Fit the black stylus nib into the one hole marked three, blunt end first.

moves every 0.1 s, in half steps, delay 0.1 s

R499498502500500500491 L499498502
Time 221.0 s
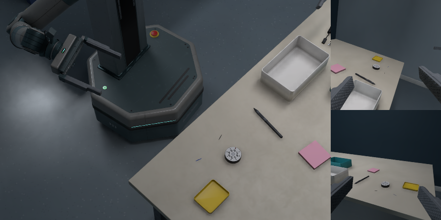C558 R447850500590517460458512410128e357892586 L604845572448519416418461542128e604869696

R510500499499494502500
R527504492498486504486
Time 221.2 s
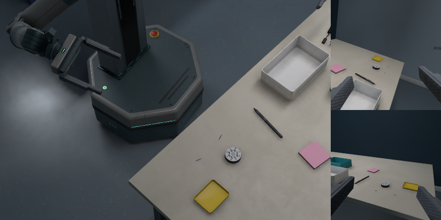C558 R447850500590517460458512410123e357892586 L604845572448519416418461542128e604869696

R552510483494476506500
R575514475493466510490
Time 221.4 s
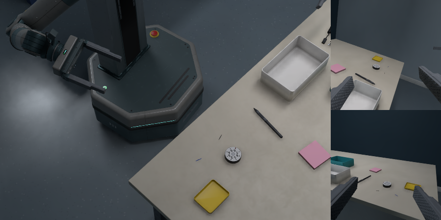C558 R450850499592518464462511408109e357891584 L604845572448519416418461542128e604869696

R590518467492460511500
R599520464493456512491
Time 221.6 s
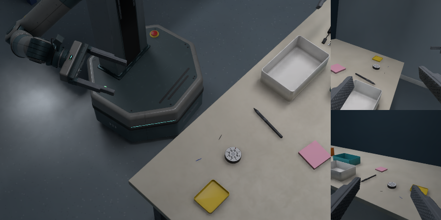C558 R457852497594519473471508405099e357891576 L604845572448519416418461542128e604869696

R602526462493456512500
R605528461493456512490
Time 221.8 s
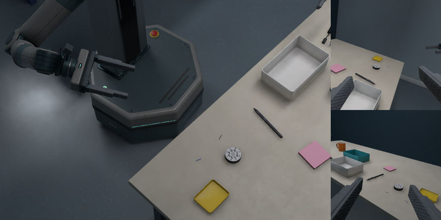C558 R465854494596522485484505401090e359889564 L604845572448519416418461542128e604869696

R608532460491456513500
R608532460491456513491
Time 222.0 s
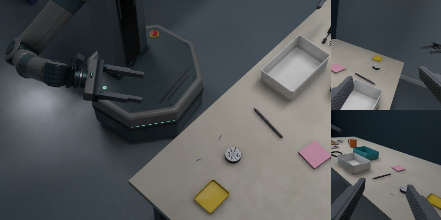C558 R472856491597524494493503400080e362885551 L604845572448519416418461542128e604869696

R609536459491456513500
R608538460491456513490
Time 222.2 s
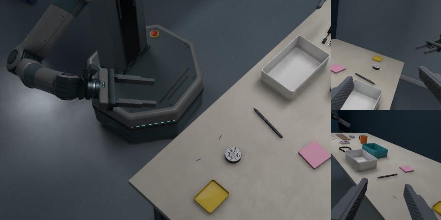C558 R481859488596528506506501400071e366881539 L604845572448519416418461542128e604869696

R600540463492460511500e570418370
R588538468492464511500e571424388
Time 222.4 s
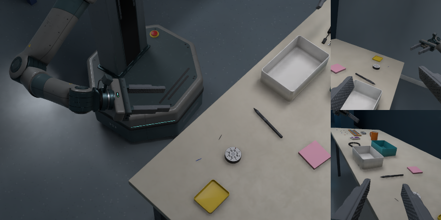C558 R490862484593531518520499402061e372876527 L604845572448519416418461542128e604869696

R577536471493468510491e571424402
R566532474494472508500e569428414
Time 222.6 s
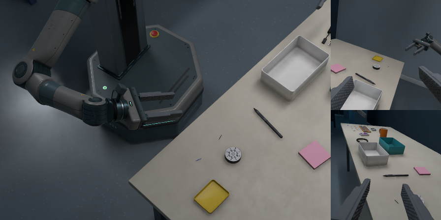C558 R500867481588536531533498406052e378869517 L604845572448519416418461542128e604869696

R557530478494474508500e572448430
R552528480494478508500e579480445
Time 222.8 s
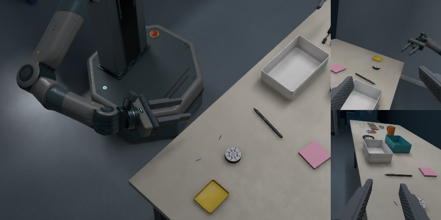C558 R505869478584538538542497409052e384863509 L604845572448519416418461542128e604869697

R551530482494478508491e602520457
R557536483494474508500e629540463
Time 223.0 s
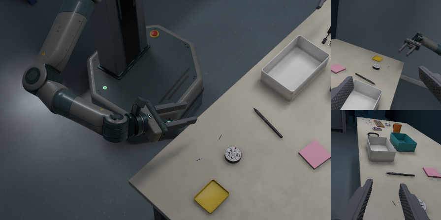C558 R509872476581540543548497412043e390860504 L604845572448519416418461542128e604869697

R563542484494468508490e650540462
R569550485493464510500
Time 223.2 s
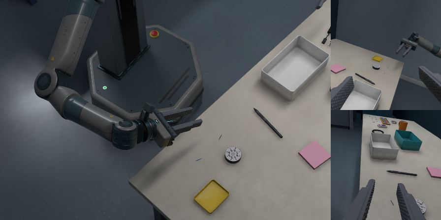C558 R514875475577543548555497416033e399863501 L604845572448519416418461542128e604869696

R571556486492460511491
R567562489491458513500
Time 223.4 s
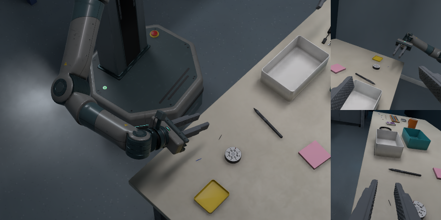C558 R519880473570545555563497423024e412866498 L604845572448519416418461542128e604869697

R561568492491456513500
R551568498491458513500
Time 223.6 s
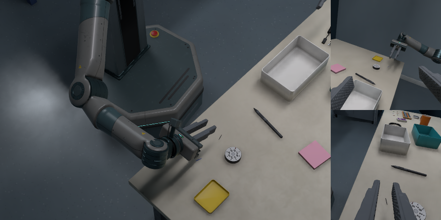C558 R525885471561549563573497431024e427866495 L604845572448519416418461542128e604869697

R542566502491460513500
R528560506491470509500
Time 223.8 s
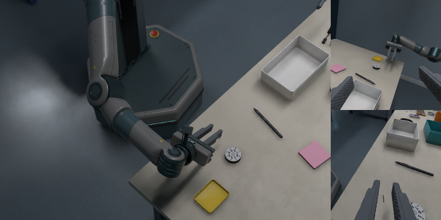C558 R529891471551552569581499441024e441863493 L604845572448519416418461542128e604869697

R519554510494482506500
R509544509495492504500
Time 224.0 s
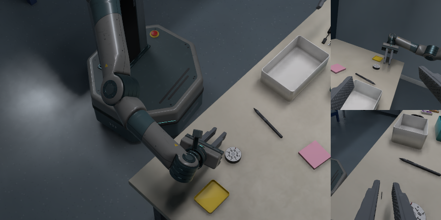C558 R532896471543554572586500449024e453860493 L604845572448519416418461542128e604869697

R505528507
R502514505
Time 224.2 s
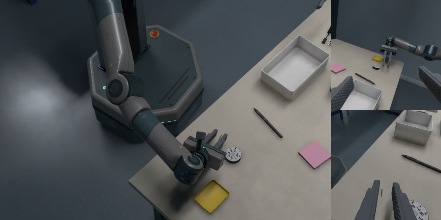C558 R533900472541555572587500450024e457860494 L604845572448519416418461542128e604869697

hold
hold
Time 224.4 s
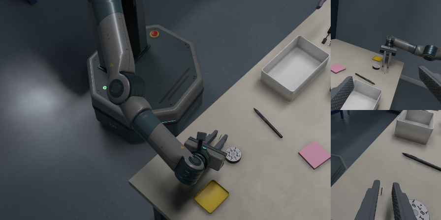C558 R533901472541556572587500451024e457860494 L604845572448519416418461542128e604869697

hold
hold
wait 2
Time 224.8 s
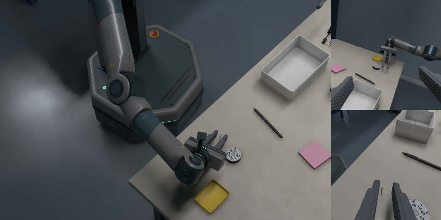C558 R533902472541556572587500450024e457860494 L604845572448519416418461542128e604869697

R497496505
hold
hold
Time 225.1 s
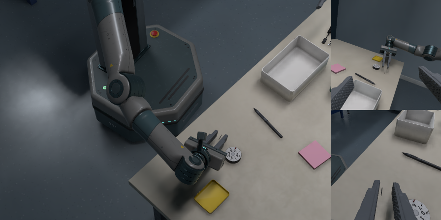C558 R533902472541556572587500450024e457860494 L604845572448519416418461542128e604869697

R498496504
R498496504
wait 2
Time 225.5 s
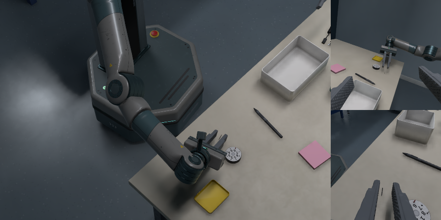C558 R533901472541556572587500450024e456860494 L604845572448519416418461542128e604869697

R500506513500500500492
R501516523500498500487
R502524526
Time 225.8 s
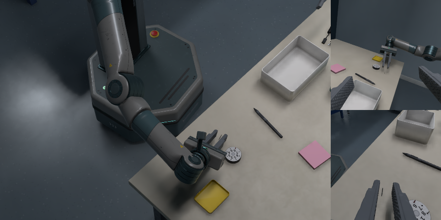C558 R533902473541556572587500450019e456861494 L604845572448519416418461542128e604869697

R501526523500498500497
R501524514
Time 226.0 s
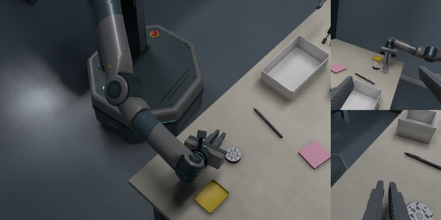C558 R533903474541556572587500451011e455863495 L604845572448519416418461542128e604869697

R500520509
R500516504
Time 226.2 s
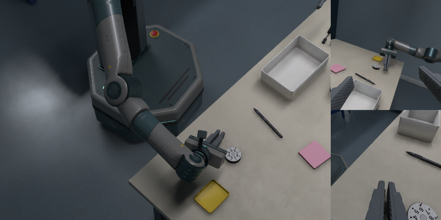C558 R533906476540556573587500451006e455864495 L604845572448519416418461542128e604869697

R498510504
R498506504
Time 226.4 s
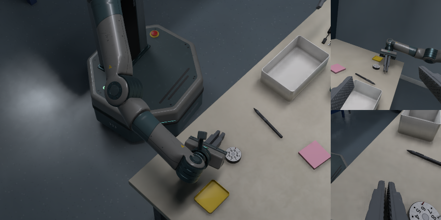C558 R534908476540556573587500451006e455865496 L604845572448519416418461542128e604869697

R498504504
hold
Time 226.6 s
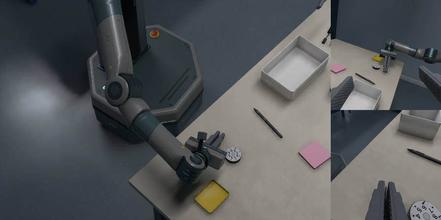C558 R534908476540556573587500451006e455865496 L604845572448519416418461542128e604869697

R499500502
hold
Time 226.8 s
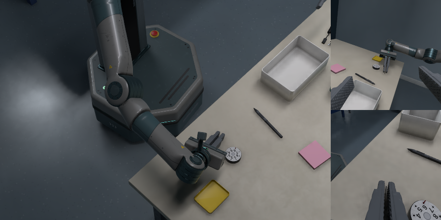C558 R533909476540556573587500451006e455865496 L604845572448519416418461542128e604869697

hold
hold
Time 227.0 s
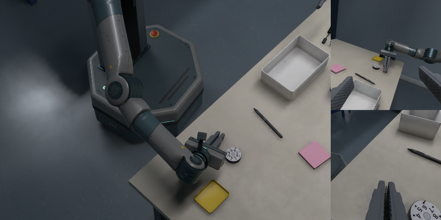C558 R533909476540556573587500451006e456865496 L604845572448519416418461542128e604869697

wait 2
R501500503498500499500
R501500503498500499497
hold
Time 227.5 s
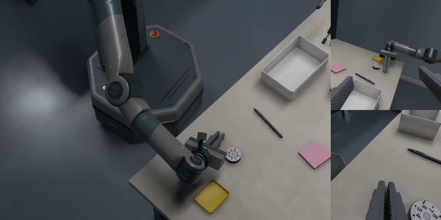C558 R533909476540556573587500451006e456865496 L604845572448519416418461542128e604869697

hold
R499500502
R499500502
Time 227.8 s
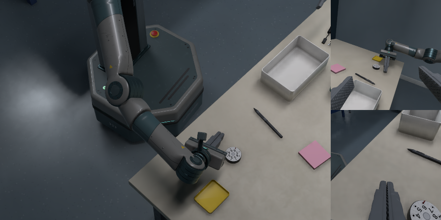C558 R534909476540556573587500452001e456865496 L604845572448519416418461542128e604869697

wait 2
R499490502503510511500
R500480500508518523500
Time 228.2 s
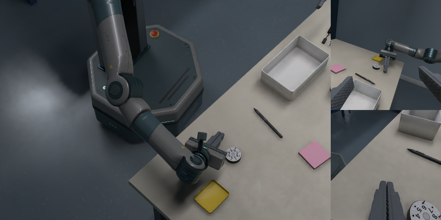C558 R534909476540556573587500451001e456865496 L604845572448519416418461542128e604869697

R501470498512526532500
R499464497513530534500
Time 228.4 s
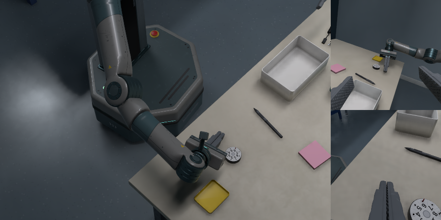C558 R534907476541557572584507446001e455865496 L604845572448519416418461542128e604869697

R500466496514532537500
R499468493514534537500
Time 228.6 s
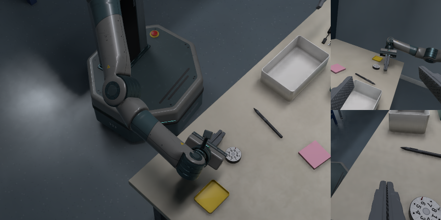C558 R534905476541558571580515442001e453864495 L604845572448519416418461542128e604869697

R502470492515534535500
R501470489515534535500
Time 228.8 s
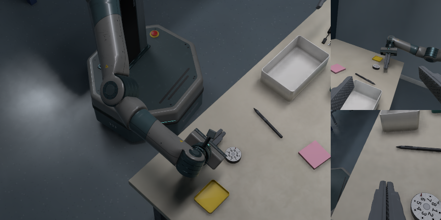C558 R534902475541560569569529434001e452863494 L604845572448519416418461542128e604869697

R501472489515532535500
R500474487515532535500
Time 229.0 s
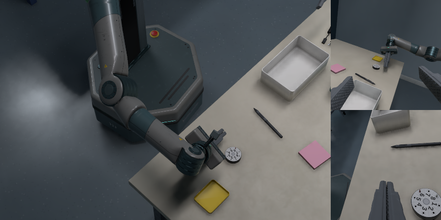C558 R534901474542561568562536430001e451862494 L604845572448519416418461542128e604869697

R500476487516534534500
R501478485516534534500
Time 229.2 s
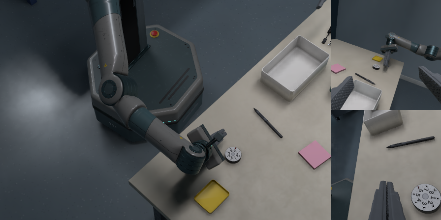C558 R535898473541562567551545426001e451860493 L604845572448519416418461542128e604869697

R501480485516536534500
R501480485515536535500
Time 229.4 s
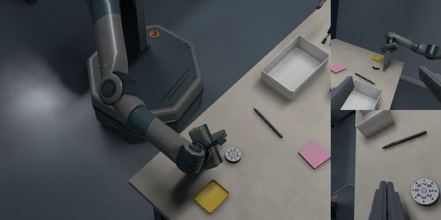C558 R535897471542563565535555424001e451859492 L604845572448519416418461542128e604869697

R501482485513536534500
R502484483514536533500
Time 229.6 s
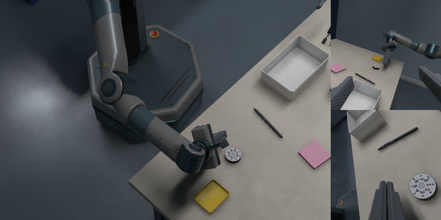C558 R535895469542565563521561424001e451857492 L604845572448519416418461542128e604869697

R502484483514536533500
R502486483515536531500
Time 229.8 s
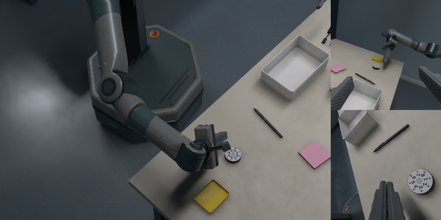C558 R535894468542566562507565425001e451856491 L604845572448519416418461542128e604869697

R502488483515536531500
R501490482515536531500
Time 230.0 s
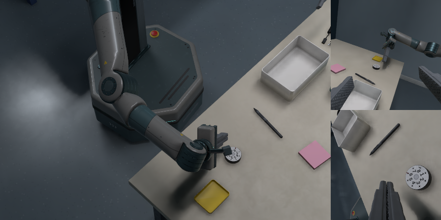C558 R535893467542567561496568427001e452854491 L604845572448519416418461542128e604869697

R501490482514538533500
R500492484514538533500
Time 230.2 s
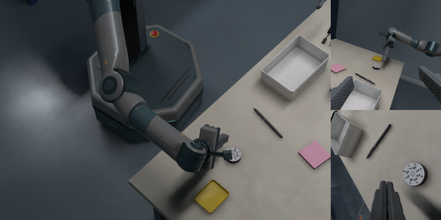C558 R536892464543569559479571432001e453853491 L604845572448519416418461542128e604869697

R501494485515538531500
R501494485516538529500
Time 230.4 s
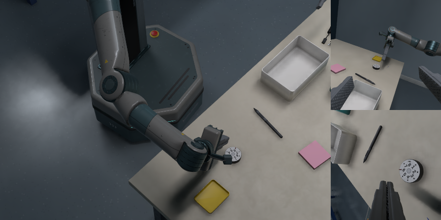C558 R536892463542570558469571437001e453852490 L604845572448519416418461542128e604869697

R500498487516538529500e518492501
R500498487516540529500e515496501
